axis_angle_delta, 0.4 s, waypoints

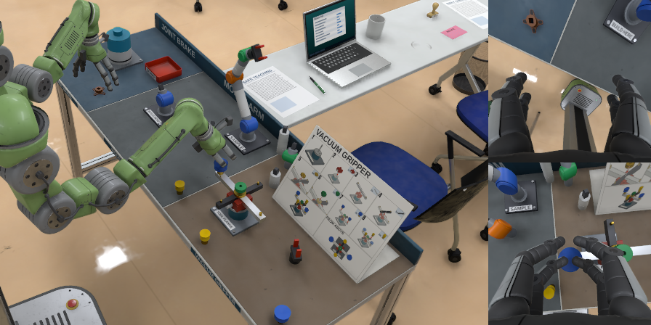R 666 -50 170, 51 2 -86, 4 -100 0, 11, tips 18 -14 146, 18 14 146, -18 11 145, -18 -10 145. L 439 476 186, 3 0 -100, 53 -85 1, 126, tips 18 74 147, 18 -74 147, -18 -74 147, -18 74 147. Base. Camera -1 -1156 1400, 40 60 -70, 87 -50 7

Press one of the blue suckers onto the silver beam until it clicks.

right position: -0.3 -0.1 -2.5; rotation: -0.50 0.87 -0.01 0.9; gripper: 0.0; thumb: 0.0 2.3 -1.2; index: 0.0 -3.2 -1.8; middle: 0.0 -2.9 -1.7; ring: 0.0 3.0 -1.7
left position: 0.0 0.0 0.0
base: 0.0 0.0 0.0
